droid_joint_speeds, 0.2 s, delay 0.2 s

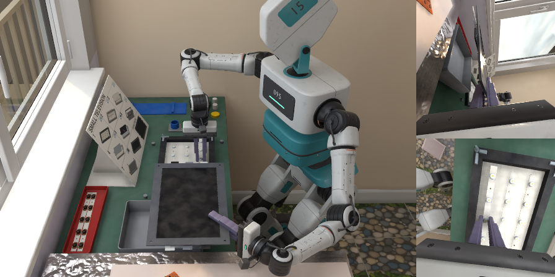R joints 89 41 -96 116 -93 85 11, 391 -146 782, -1 0 -100, 90 -43 -1, 16. L joints 25 40 0 69 -55 83 -171, 545 279 896, 34 -94 0, 0 0 100, 7. Torso joints 250. Base. Camera 1020 1228 1949, -35 -73 -58, -90 44 -1

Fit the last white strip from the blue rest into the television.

[0.00, 0.00, 0.00, -0.01, 0.00, 0.00, 0.00, 1.00, 0.00, 0.00, 0.00, 0.00, 0.00, 0.00, 0.00, 1.00, -0.001, 0.000, 0.000, 0.00]
